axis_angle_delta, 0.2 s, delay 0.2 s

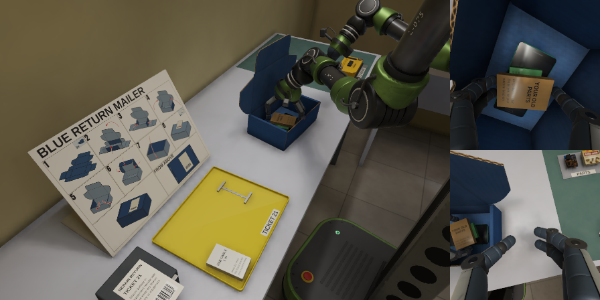R 443 -228 155, 42 -3 -91, 7 -100 6, 30, tips 0 -24 145, 12 23 146, -12 23 146. L 454 -28 35, 0 1 -100, 93 38 0, 87, tips 0 51 146, 12 -52 147, -12 -53 147. Base. Camera 35 778 667, 49 -57 -66, -75 -66 1

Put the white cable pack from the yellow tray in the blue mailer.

right position: 0.0 0.0 0.0; gripper: 3.0; thumb: 0.0 0.1 0.0; index: 0.0 0.0 0.0; middle: 0.0 0.0 0.0
left position: -0.4 1.4 5.7; rotation: -0.07 0.01 1.00 4.0; gripper: 8.7; thumb: 0.0 -0.1 0.0; index: 0.0 0.1 0.0; middle: 0.0 0.1 0.0
